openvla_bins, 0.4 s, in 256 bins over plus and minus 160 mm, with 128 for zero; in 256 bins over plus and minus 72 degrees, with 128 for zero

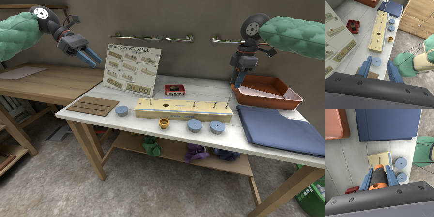R 323 -112 583, 0 81 58, -6 58 -81, 33. L -287 -198 561, 70 61 37, -9 59 -81, 44. Base. Camera 440, 0 -81 -59

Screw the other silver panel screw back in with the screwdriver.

127 133 131 129 150 144 0 128 128 128 128 128 128 103 128 128 128
